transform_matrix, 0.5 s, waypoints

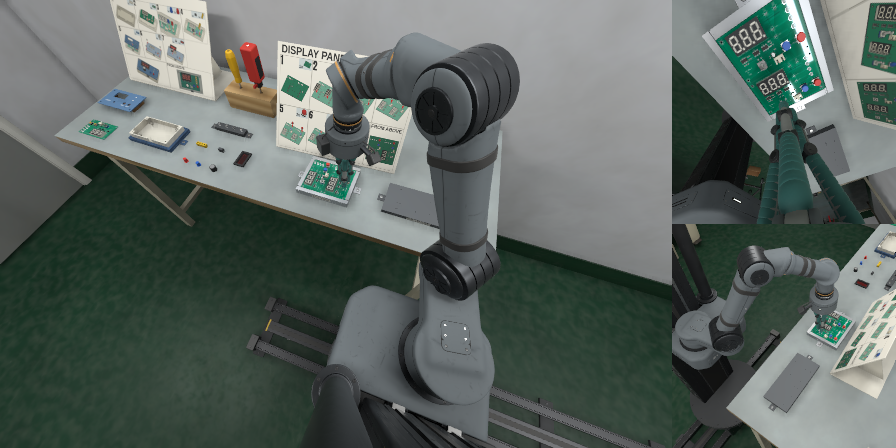R 431 315 64, 1 0 -100, 97 25 1, 4. Base. Camera 0 190 635, 44 16 -88, 33 -94 0
matrix: -0.254 0.967 0.006 0.431 0.967 0.254 0.003 0.315 0.001 0.006 -1.000 0.064; gripper: 0.004
base: 0.000 0.000 0.000

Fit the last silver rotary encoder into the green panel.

matrix: -0.253 0.967 0.008 0.432 0.967 0.253 0.006 0.315 0.004 0.010 -1.000 0.059; gripper: 0.000
